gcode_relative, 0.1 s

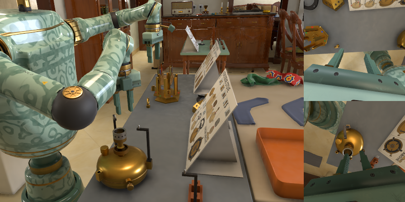R 365 -38 240, 1 0 -100, 77 64 1, 32. L 394 364 315, 0 0 -100, -29 -96 0, 62. Base. Camera 604 -757 571, -18 91 -38, 98 18 -4

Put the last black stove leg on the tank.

T1 G91 G1 X19.8 Y-16.5 Z0.1 A-0.1 B-0.1 C4.3 S31.7
